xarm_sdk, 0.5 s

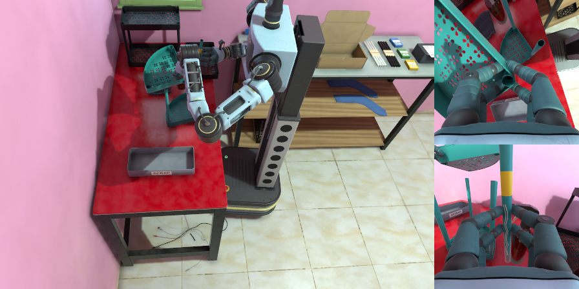R 335 -229 221, 87 49 4, 48 -87 13, 8, tips 18 -11 130, 19 13 130, -19 13 130, -19 -11 130. L 389 39 322, 15 -43 -89, -94 23 -26, 0, tips 19 6 130, 19 -10 130, -19 -8 130, -19 9 130. Base. Camera 269 1124 1266, -3 -61 -79, -100 -3 6
right.set_servo_cartesian([334.5, -229.1, 220.9, 71.3, -82.1, 137.9])
right.set_gripper_position(59)
right.move_thumb(17.9, -11.3, 129.7)
right.move_index(18.6, 12.6, 130.3)
right.move_middle(-18.6, 12.9, 130.4)
right.move_ring(-18.6, -11.0, 129.9)
left.set_servo_cartesian([389.3, 38.5, 322.1, -163.5, -21.4, -110.0])
left.set_gripper_position(0)
left.move_thumb(19.4, 6.3, 129.9)
left.move_index(18.6, -9.7, 130.1)
left.move_middle(-18.6, -7.9, 130.5)
left.move_ring(-18.6, 9.0, 129.6)
base.move(0.0, 0.0, 0.0)

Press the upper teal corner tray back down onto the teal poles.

right.set_servo_cartesian([334.5, -230.1, 220.7, 71.3, -82.1, 137.9])
right.set_gripper_position(0)
right.move_thumb(17.8, 15.9, 112.7)
right.move_index(19.6, -29.4, 95.3)
right.move_middle(-17.6, -28.1, 98.4)
right.move_ring(-17.6, 28.8, 96.0)
left.set_servo_cartesian([322.5, -11.6, 307.4, -171.3, -11.7, -112.7])
left.move_thumb(18.4, -21.3, 111.1)
left.move_index(19.6, 31.2, 95.2)
left.move_middle(-17.6, 32.1, 94.5)
left.move_ring(-17.6, -29.9, 96.8)
base.move(-0.1, 0.1, 0.0)
